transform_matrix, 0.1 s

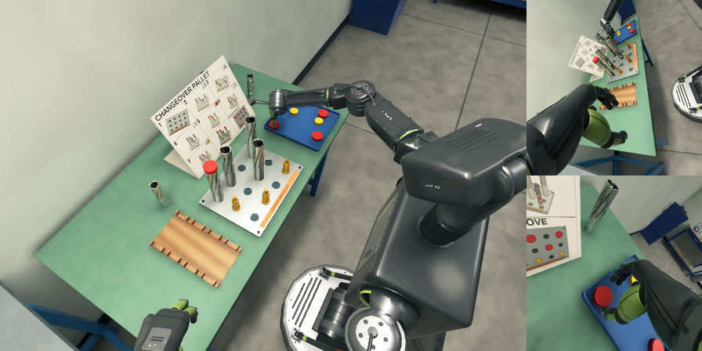R 615 -465 54, -1 0 -100, 41 -91 0, 51, tips 15 14 124, 23 80 125, 7 80 125, -10 40 66, -22 39 60. L 353 387 336, 0 0 -100, -42 91 0, 52, tips 15 -14 124, 24 -80 125, 6 -80 125, -10 -40 66, -22 -39 59. Base. Camera 194 352 977, 28 -48 -83, -86 -50 0
right matrix: 0.912 0.410 -0.008 0.615 0.410 -0.912 -0.003 -0.465 -0.008 -0.001 -1.000 0.054; gripper: 0.051; thumb: 0.015 0.014 0.124; index: 0.023 0.080 0.125; middle: 0.007 0.080 0.125; ring: -0.010 0.040 0.066; little: -0.022 0.039 0.060
left matrix: -0.907 -0.420 0.005 0.353 -0.420 0.907 -0.002 0.387 -0.004 -0.004 -1.000 0.336; gripper: 0.052; thumb: 0.015 -0.014 0.124; index: 0.024 -0.080 0.125; middle: 0.006 -0.080 0.125; ring: -0.010 -0.040 0.066; little: -0.022 -0.039 0.059
base: 0.000 0.000 0.000

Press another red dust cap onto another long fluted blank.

right matrix: 0.912 0.410 -0.008 0.615 0.410 -0.912 -0.003 -0.465 -0.008 0.000 -1.000 0.054; ring: -0.010 0.040 0.065; little: -0.021 0.039 0.059
left thumb: 0.015 -0.013 0.124; index: 0.023 -0.080 0.125; middle: 0.007 -0.081 0.126; little: -0.021 -0.039 0.059
